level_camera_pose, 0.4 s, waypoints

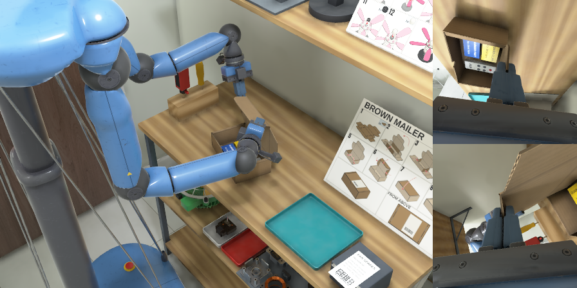R 83 1084 1344, 25 18 95, -27 96 -11, 6. L 33 1124 1536, 15 93 -34, 91 1 42, 2. Base. Camera 1282, -3 65 76, 100 5 0
R521771586525518595473596489006 L508781634515593466591501542002 B500500500

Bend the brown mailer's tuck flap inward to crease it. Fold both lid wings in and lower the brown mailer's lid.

R523768587510545589433569473028 L508781634514593466591501542003
